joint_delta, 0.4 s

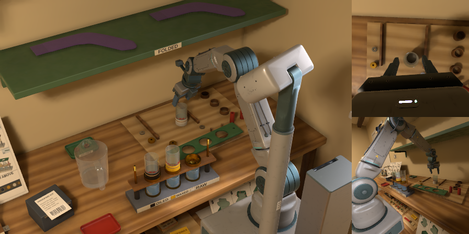R joints 1 33 -6 93 16 32 -26, 688 -36 130, 40 6 -92, 15 -99 0, 62. Torso joints 517. Base. Camera -764 872 1328, 68 -41 -60, -53 -85 -1

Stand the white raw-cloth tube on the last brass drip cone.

R506517508509506474492500 B500500500
